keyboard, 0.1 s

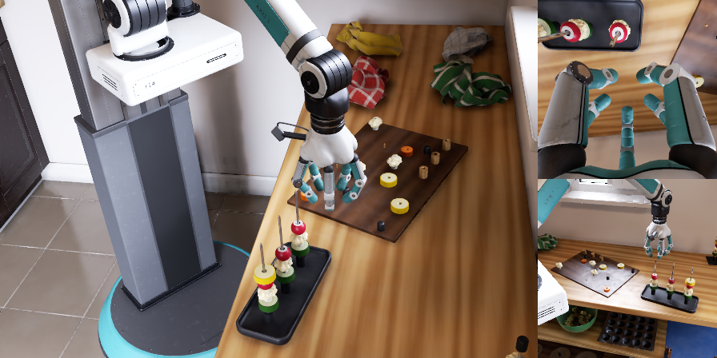R 51 776 1001, 0 100 0, 97 0 23, 49, tips 0 -33 147, 31 -10 147, 19 27 147, -19 26 146, -31 -10 146. Base. Camera 1797, -5 59 81, 100 8 0

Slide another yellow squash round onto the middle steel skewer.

> d15 f11 w15 x1
